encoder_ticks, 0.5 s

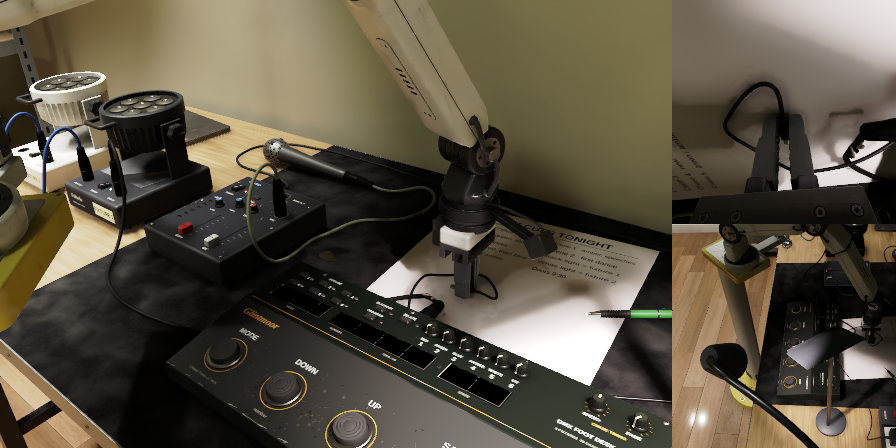R joints -26 70 77 0 33 -112, 578 223 19, 0 0 -100, -68 -74 0, 8. Camera 402 -432 482, 2 88 -48, 100 -6 -7
1757,2847,2923,2047,2422,777,8

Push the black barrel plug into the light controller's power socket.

1704,2786,2968,1979,2543,429,0
